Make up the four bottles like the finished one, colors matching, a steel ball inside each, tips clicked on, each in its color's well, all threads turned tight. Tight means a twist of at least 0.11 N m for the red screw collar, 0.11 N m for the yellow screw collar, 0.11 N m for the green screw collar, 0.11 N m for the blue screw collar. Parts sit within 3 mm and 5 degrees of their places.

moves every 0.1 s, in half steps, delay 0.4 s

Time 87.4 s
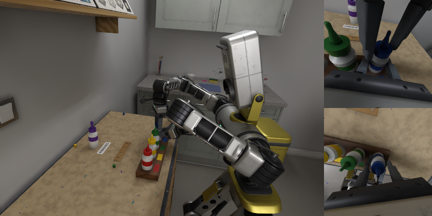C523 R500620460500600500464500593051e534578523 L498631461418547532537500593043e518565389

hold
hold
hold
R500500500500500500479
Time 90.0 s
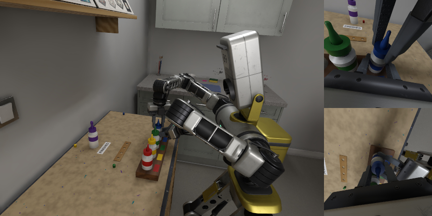C523 R500620460500600500596500528035e535574523 L498631461418547532537500593042e518565389

R499506498501606502500e504486499
R499506498501604502500
R497506500500604500500
R497506500500604500500
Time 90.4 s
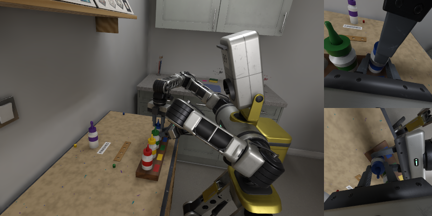C523 R500620460500600500582500443035e536571523 L498631461418547532537500593042e518565389

R497504500501604502500e505484496
R497504500501604502500
R498504501500606500500
R500504500500606500500
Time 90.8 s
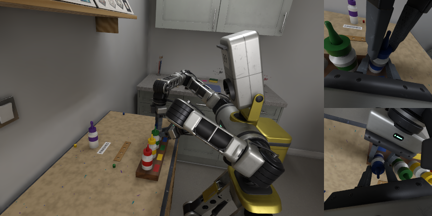C523 R500620460500600500527500404035e537569522 L498631461418547532537500593042e518565389

R500504500500604500500e505482496
R499502498500604500500
R499502498500604500500
R499502498500590500500
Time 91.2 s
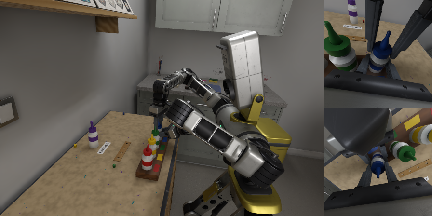C523 R500621460500600500443500418035e538566522 L498631461418547532537500593042e518565389

R498502501500562500500
R498500501500534500500
hold
hold
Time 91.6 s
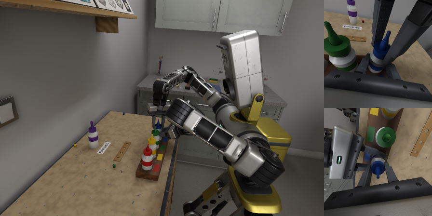C523 R500621460500600500402500482036e539563521 L498631461418547533538500593043e518565388

R499500498500522503500
R499500498500540503500e505488496
R500500500500530500500
R498500501 L502500499
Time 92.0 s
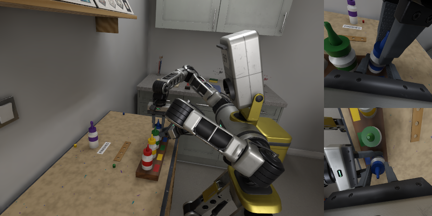C523 R500621460501600500401501512035e539562521 L498631461418547533537500593044e518565389

R498500501500504500500
hold
R500500500500502500516 L502500499500498500516
hold
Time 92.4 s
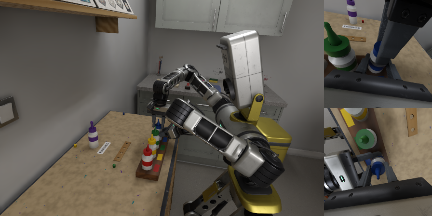C523 R500621460500600500404500529035e540560520 L498631461418547533538500593044e518565389

hold
hold
R500500500
R500496500
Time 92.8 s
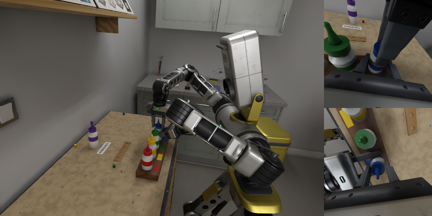C523 R500621460500600500405500531051e540560520 L498631461418547533537500593060e518565389

R500490500500494500500 L502500499
R500486500500466500500 L512494495
R499484498500434500500 L523486490
R499480498500412500500 L531480486
R500478497500400500500 L538478486
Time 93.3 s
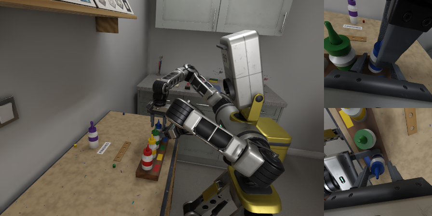C523 R500621460500600500405500531051e540560520 L498631461418547532537500593060e518565389

R500478497500396500500e497504500 L533482487
R499480496500396500500e497500497 L522484489
R498480494500396500500 L511474488500498500500
R499480493500396500500 L503460482500494500500
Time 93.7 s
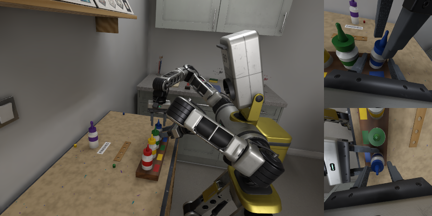C523 R500618460500600500400500497051e539561520 L502629460418547532537500593060e519563389

R499480493498396501500 L498456467500488500500
R499480490500396500500 L495464454500484500500
R497482487500396500500 L492496446500482500500
R495484483500394500500e487502488 L494530444500482500500
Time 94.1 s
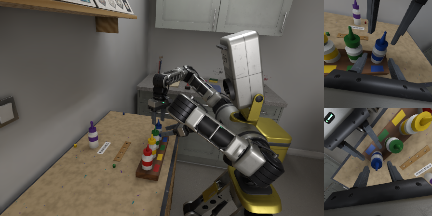C523 R500612459500600500439500421051e538562520 L508624456418547532536500593060e520560387

R497488481500394500500e485500486 L496542456500484500500
R497490481500396500500e483506486 L495538473500490500500
R497494481500396500500e483510486 L482530489
R497498479500396500500e481510485 L472524501500498500500
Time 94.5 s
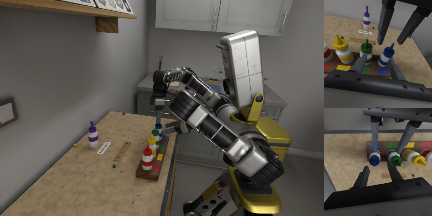C523 R500608457500600500514500401051e535564518 L508617447415547523526500597060e520556382

R496500477500396500500e480512483 L463520506
R494502478500396500500e480514483 L463520509
R496506480500396500500e481516485 L466518506
R497508479500396500500e481516485 L473514505
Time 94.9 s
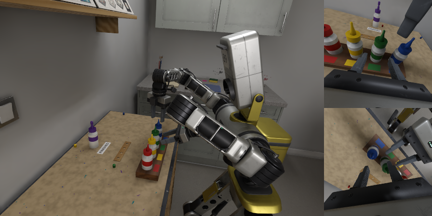C523 R499606453500600500581500441051e532565515 L505626440413547516518500598060e518560383

R497510481500396500500e483516486 L484508503
R497514484500396500500e491502489 L493504501500500500479
R497518487500396500500e493502492
R498518489500396500500e491514492
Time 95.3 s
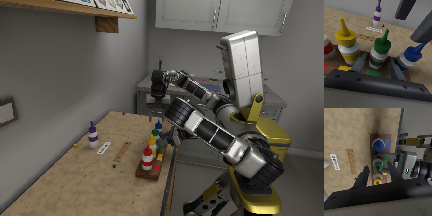C523 R498606448500600500599500517051e527568511 L497630442413547515518500598060e516562382

R499520490499394498500e489522494
R499520493500394500500e489526496 L500500500500500500496
R499522496500396500500e490526498
R499522496500396500500e493522498
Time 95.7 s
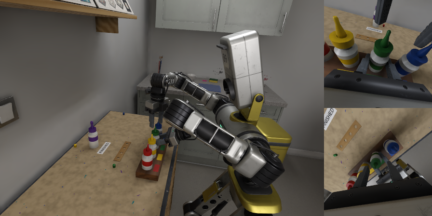C523 R498609444500600500557500582051e525570509 L495631442413547515517500598043e516563382

R500522497500398500500e496520501
R500522497500402500500
R499518498500418500500
R500512500500438500500
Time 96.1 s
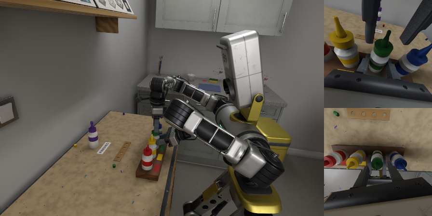C523 R497613442500600500481500598051e522576508 L495631442413547515517500598042e516563382

R500508500500464500500
R500504500500484500500
R500500500500494500500
hold
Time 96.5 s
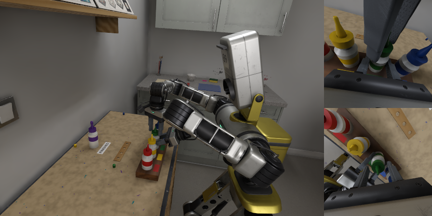C523 R497618442500600500425500566051e521580508 L495631442413547515517500598042e516563382

hold
hold
hold
R500500500500500500479
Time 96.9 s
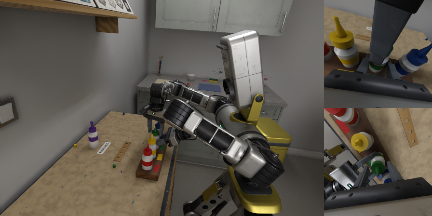C523 R497619442500600500411500546051e521581508 L495631442413547515517500598042e516563382

hold
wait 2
R500502500500508500500
R500506500500524500495
R500508500500548500500
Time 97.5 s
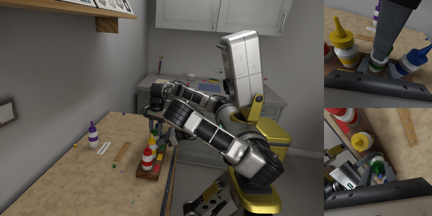C523 R497619442500600500411500546034e521581508 L495631442413547515517500598042e516563382

R500508500500578500500
R500508500500598500500e504488502
R500508500500602500500e504486502
R500508500500604500500e503490500
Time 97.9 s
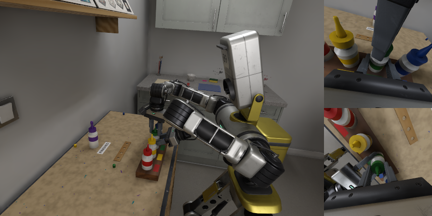C523 R497619442500600500418500557034e521581508 L495631442413547515517500598042e516563382

R500508500500604500500e503490500
R500508500500604500500e503490500
R500508500500604500500e503490500
R500508500500604500500e504490502
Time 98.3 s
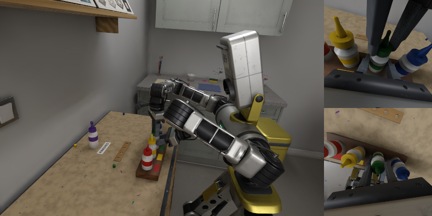C523 R497619442500600500476500597034e522579508 L495631442413547515517500598042e516563382

R500508500500604500500e504490502
R500508500500604500500e503490500
R500508500500604500500e503490500
R500508500500604500500e504490502
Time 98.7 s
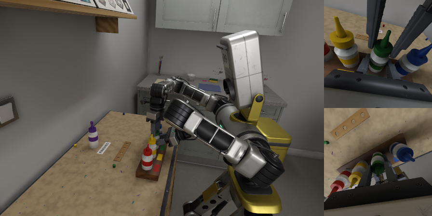C523 R497619442500600500551500586034e522576508 L495631442413547515517500598042e516563382

R500508500499604498500e504490502
R500508500499604498500e504486499
R500508500500604500500
R500508500500604500500
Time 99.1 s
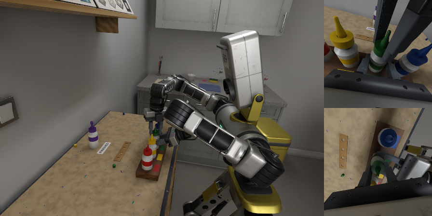C523 R497619442499600500597501525034e523573508 L495631442413547515517500598042e516563382

R500508500500604500500
R500508500500604500500
R500508500500604500500
R500508500499604498500e506482498
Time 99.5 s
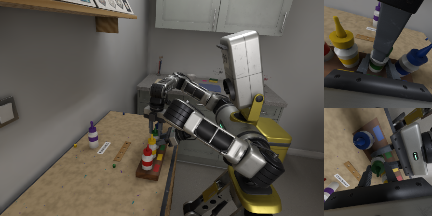C523 R497619442499600500586500449034e524570508 L495631442413547515517500598042e516563382

R500508500499604498500e507480496
R502508499500604500500e507480496
R502508499500604500500
R502508499500602500500
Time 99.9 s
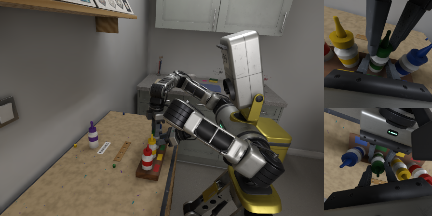C523 R497620442499600500525500403034e525567508 L495631442413547515517500598042e516563382

R500508500499602498500
R500508500499604498500
R502508499500604500500
R502508499500604500500
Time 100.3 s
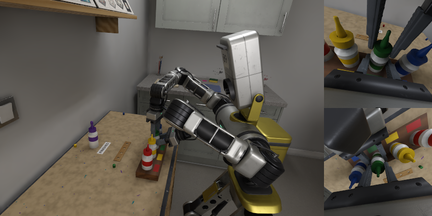C523 R497620442499600500449500414034e527563507 L495631442413547515517500598042e516563382

R500508500500604500500e509476492
R500508500499580498500
R500508500500540500500
hold
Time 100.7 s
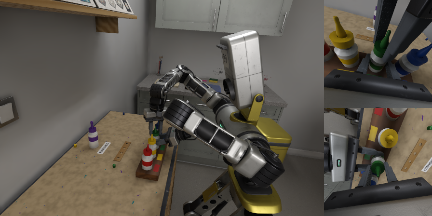C523 R497620442500600500403500474034e528559506 L495631442413547515517500598042e516563382

hold
R500508500500500500517
hold
hold
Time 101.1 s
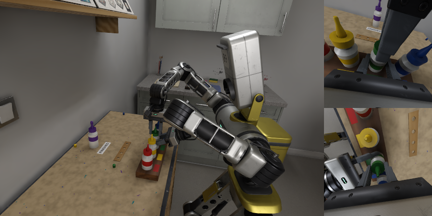C523 R497620442500600500402500520034e530555505 L495631442413547515517500598042e516563382

hold
R500500500500492500500
R500500500500456500500
R500498500500416500500
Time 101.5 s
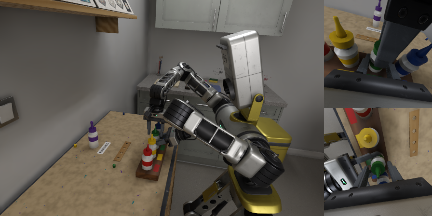C523 R497621442500600500402500520051e530556505 L495631442413547515517500598042e516563382

R500500500500398500500
R500500500500396500500
R500500500500396500500
R500500500500396500500e494516502
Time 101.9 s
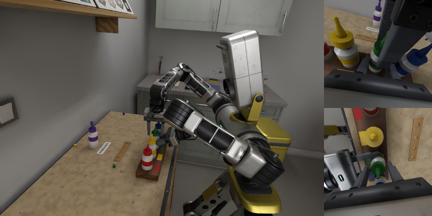C523 R497621442500600500400500497051e529557505 L495631442413547515517500598042e516563382

R500500500500396500500
R500498500500394500500
R500500500500394500500
R500500500500396500500
